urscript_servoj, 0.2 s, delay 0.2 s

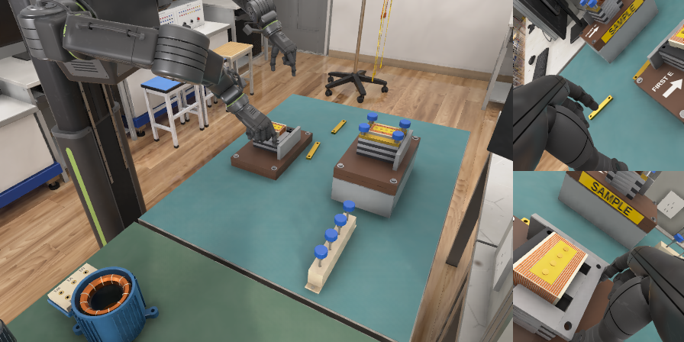R joints 89 10 -122 110 40 -76 137, 452 26 76, 4 16 -99, 96 -27 0, 47, tips 12 -1 104, 12 80 105, 5 36 62, -8 34 56, -18 33 50. L joints 105 82 -118 125 65 -44 31, 453 290 182, 0 0 -100, -93 38 0, 46, tips 12 1 104, 13 -79 105, 5 -37 62, -9 -34 55, -18 -33 50. Torso joints 740. Base. Camera 708 -841 617, -25 77 -58, 96 28 -3
servoj([1.5556, 0.1716, -2.1327, 1.9114, 0.6923, -1.3237, 2.3907]) # right
rq_move(107) # right
set_thumb([0.012, -0.001, 0.104]) # right
set_index([0.012, 0.080, 0.105]) # right
set_middle([0.005, 0.036, 0.062]) # right
set_ring([-0.008, 0.034, 0.056]) # right
set_little([-0.018, 0.033, 0.050]) # right
servoj([1.8332, 1.4337, -2.0650, 2.1879, 1.1388, -0.7703, 0.5363]) # left
rq_move(108) # left
set_thumb([0.012, 0.001, 0.104]) # left
set_index([0.013, -0.079, 0.105]) # left
set_middle([0.005, -0.037, 0.062]) # left
set_ring([-0.009, -0.034, 0.055]) # left
set_little([-0.018, -0.033, 0.050]) # left
set_torso([0.740])
set_base([0.000, 0.000, 0.0000])

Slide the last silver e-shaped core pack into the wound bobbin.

servoj([1.5581, 0.1387, -2.1280, 1.8774, 0.7121, -1.3168, 2.3879]) # right
rq_move(109) # right
set_thumb([0.013, -0.001, 0.105]) # right
set_index([0.013, 0.079, 0.105]) # right
set_little([-0.017, 0.033, 0.050]) # right
servoj([1.8337, 1.4339, -2.0647, 2.1880, 1.1400, -0.7709, 0.5356]) # left
rq_move(109) # left
set_thumb([0.013, 0.002, 0.104]) # left
set_ring([-0.009, -0.034, 0.054]) # left
set_base([0.000, 0.000, 0.0005])
